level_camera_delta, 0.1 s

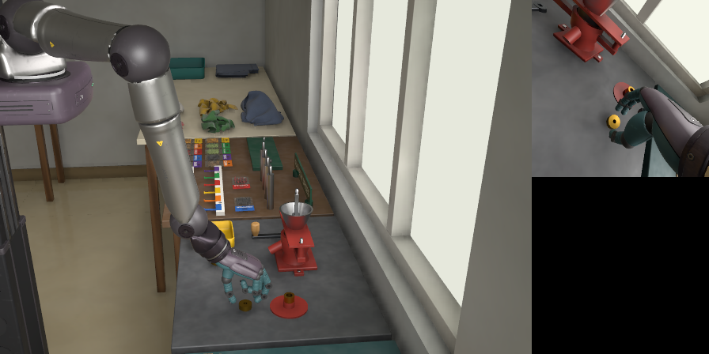R -45 717 1043, 0 100 0, 98 0 18, 38, tips 15 20 125, 24 73 125, 6 74 125, -10 41 66, -21 39 60. Base. Camera 751, 0 38 92, 100 0 0

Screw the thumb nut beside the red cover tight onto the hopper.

R500515501500500500489t500506500i500496500m500495500r500500500l500500500 B500500500
